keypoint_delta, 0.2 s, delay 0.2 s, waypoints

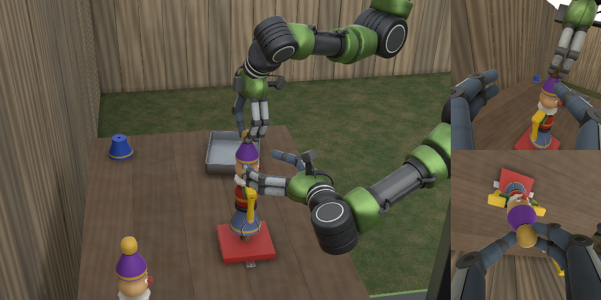R 52 667 1165, -7 98 -21, 52 -14 -84, 18, tips 0 -19 145, 12 17 146, -12 16 146. L 81 663 1031, -73 0 68, 68 0 73, 75, tips 0 47 146, 12 -45 147, -12 -45 147. Base. Camera 991, 0 52 85, 100 0 0

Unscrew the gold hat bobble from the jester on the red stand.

R482499500531497477534502525t500522491i500484494m500485495 L501500500502499503496499497t500500500i500500500m500500500 B500500500
